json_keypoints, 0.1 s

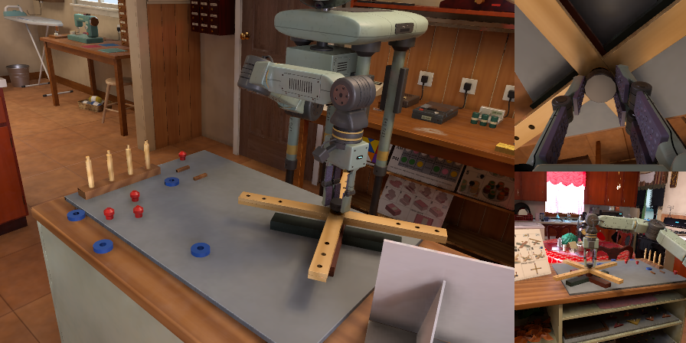R 620 443 110, 0 0 -100, -18 -98 0, 34. Base. Camera 1354 914 556, -64 -65 -41, -72 69 4
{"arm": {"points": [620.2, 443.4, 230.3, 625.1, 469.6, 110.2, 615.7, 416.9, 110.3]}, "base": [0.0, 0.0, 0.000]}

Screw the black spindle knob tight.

{"arm": {"points": [620.1, 443.0, 230.8, 626.1, 450.9, 110.8, 614.4, 434.6, 110.8]}, "base": [0.0, -0.1, 0.000]}
